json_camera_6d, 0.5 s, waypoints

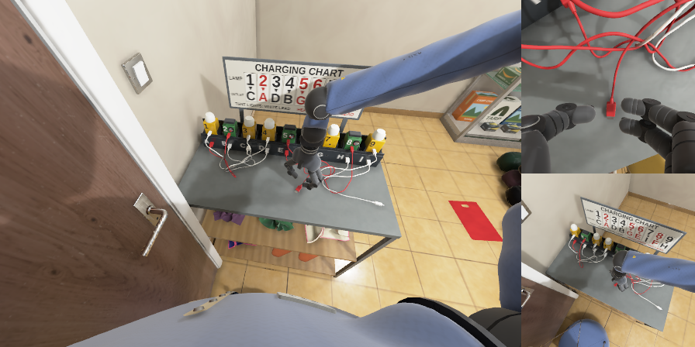R 170 28 821, 1 62 79, 77 50 -40, 33, tips 0 -28 159, 15 26 160, -15 27 160. Base. Camera 711, 0 -62 -79
{"arm": {"position": [0.170, 0.028, 0.821], "rotation": [0.640, -0.607, 0.472, 0.768, 0.500, -0.400], "gripper": 0.033, "thumb": [0.000, -0.028, 0.159], "index": [0.015, 0.026, 0.160], "middle": [-0.015, 0.027, 0.160]}, "base": [0.000, 0.000, 0.000]}

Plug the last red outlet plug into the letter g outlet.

{"arm": {"position": [0.174, 0.050, 0.842], "rotation": [0.549, -0.659, 0.515, 0.836, 0.428, -0.343], "gripper": 0.032, "thumb": [0.000, -0.028, 0.159], "index": [0.015, 0.026, 0.160], "middle": [-0.015, 0.027, 0.160]}, "base": [0.000, 0.000, 0.000]}
